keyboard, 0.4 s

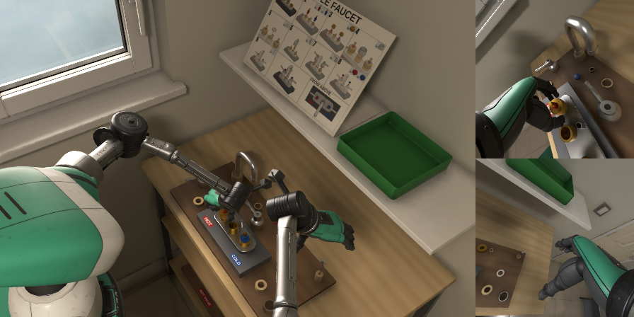R 200 909 597, 0 100 0, 95 0 31, 96, tips 15 -12 123, 21 106 124, 4 106 125, -13 107 122, -28 104 102. L -20 1149 863, 2 100 0, 50 -1 -87, 42, tips 15 -18 124, 24 -75 125, 6 -75 126, -10 -40 66, -21 -39 60. Base. Camera 1237, 1 73 69, 100 -2 0

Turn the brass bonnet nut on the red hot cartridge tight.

L> f1 s1 q6 x1
